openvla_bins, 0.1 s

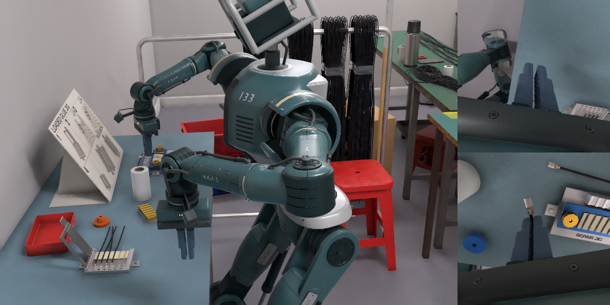R -269 -2 1854, 4 92 39, -44 -34 83, 2. L -89 217 1200, 5 92 39, -100 5 1, 5. Base. Camera 1598, -4 -92 -39

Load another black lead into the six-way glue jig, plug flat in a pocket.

130 122 110 128 124 125 0 128 128 128 128 128 128 17 128 128 128
